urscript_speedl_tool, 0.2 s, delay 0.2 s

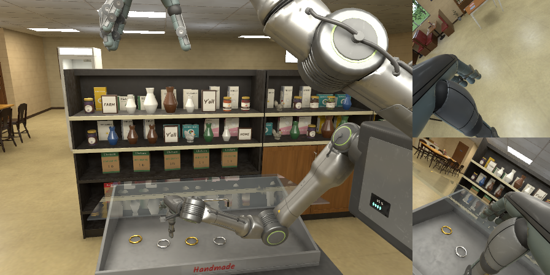R -159 618 1024, -27 88 39, -37 -47 80, 114, tips 18 -13 147, 25 119 149, 5 125 149, -15 125 145, -33 123 122. L -108 -40 556, 0 100 0, 99 0 15, 114, tips 18 13 147, 25 -124 148, 5 -124 149, -15 -125 145, -33 -123 122. Camera 925, 0 25 97, 100 -1 0

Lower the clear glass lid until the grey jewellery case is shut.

speedl(in_tool([-0.029, -0.101, 0.213, 0.24, -0.02, -0.05]), a=5) # right
rq_move(2) # right
set_thumb([0.000, 0.000, 0.000]) # right
set_index([0.002, -0.006, 0.003]) # right
set_middle([0.000, 0.000, 0.000]) # right
set_ring([0.000, 0.000, 0.000]) # right
set_little([0.000, 0.000, 0.000]) # right
speedl(in_tool([0.000, 0.000, 0.000, 0.00, 0.00, 0.00]), a=5) # left
rq_move(0) # left
set_thumb([0.000, 0.000, 0.000]) # left
set_index([0.000, 0.000, 0.000]) # left
set_middle([0.000, 0.000, 0.000]) # left
set_ring([0.000, 0.000, 0.000]) # left
set_little([0.000, 0.000, 0.000]) # left
